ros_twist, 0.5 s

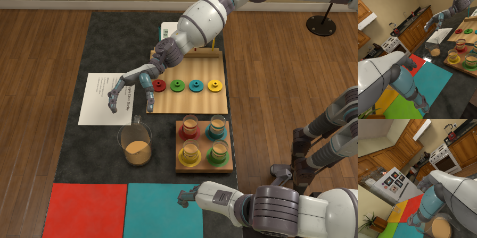R 884 309 240, -9 97 -24, 100 10 1, 100, tips 22 -2 153, 30 118 155, 6 119 154. L 598 639 297, 0 -1 -100, -95 32 0, 119, tips 21 14 152, 30 -130 154, 6 -130 154. Base. Camera 660 901 1125, 6 -54 -84, -99 -12 1

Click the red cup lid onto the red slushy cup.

right_twist: {linear: {x: 0.019, y: -0.017, z: 0.007}, angular: {x: -0.07, y: -0.09, z: -0.07}}
right_gripper: {position: 0.101}
right_thumb: {thumb_x: 0.000, thumb_y: 0.000, thumb_z: 0.000}
right_index: {index_x: 0.000, index_y: 0.000, index_z: 0.000}
right_middle: {middle_x: 0.000, middle_y: 0.000, middle_z: 0.000}
left_twist: {linear: {x: 0.000, y: 0.000, z: 0.000}, angular: {x: 0.00, y: 0.00, z: 0.00}}
left_gripper: {position: 0.119}
left_thumb: {thumb_x: 0.000, thumb_y: 0.000, thumb_z: 0.000}
left_index: {index_x: 0.000, index_y: 0.000, index_z: 0.000}
left_middle: {middle_x: 0.000, middle_y: 0.000, middle_z: 0.000}
cmd_vel: {linear: {x: 0.000, y: 0.000}, angular: {z: 0.000}}
